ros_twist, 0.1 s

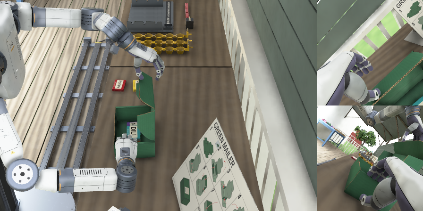R 488 -216 64, 3 69 -72, 2 72 69, 47, tips 15 16 124, 21 78 125, 4 78 125, -13 78 121, -28 80 109. L 609 -54 283, 11 0 -99, -96 25 -10, 46, tips 15 -17 124, 21 -77 125, 4 -77 125, -13 -78 121, -28 -80 109. Base. Camera 513 -1394 1135, 8 80 -59, 99 -11 -1

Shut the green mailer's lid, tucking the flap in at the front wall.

right_twist: {linear: {x: 0.000, y: 0.000, z: 0.000}, angular: {x: 0.00, y: 0.00, z: 0.00}}
right_gripper: {position: 0.032}
right_thumb: {thumb_x: 0.000, thumb_y: 0.000, thumb_z: 0.000}
right_index: {index_x: 0.000, index_y: 0.000, index_z: 0.000}
right_middle: {middle_x: 0.000, middle_y: 0.000, middle_z: 0.000}
right_ring: {ring_x: 0.000, ring_y: 0.000, ring_z: 0.000}
right_little: {little_x: 0.000, little_y: 0.000, little_z: 0.000}
left_twist: {linear: {x: -0.068, y: 0.012, z: -0.105}, angular: {x: 0.00, y: 0.25, z: 0.00}}
left_gripper: {position: 0.046}
left_thumb: {thumb_x: 0.000, thumb_y: 0.000, thumb_z: 0.000}
left_index: {index_x: 0.000, index_y: 0.000, index_z: 0.000}
left_middle: {middle_x: 0.000, middle_y: 0.000, middle_z: 0.000}
left_ring: {ring_x: 0.000, ring_y: 0.000, ring_z: 0.000}
left_little: {little_x: 0.000, little_y: 0.000, little_z: 0.000}
cmd_vel: {linear: {x: 0.000, y: 0.000}, angular: {z: 0.00}}
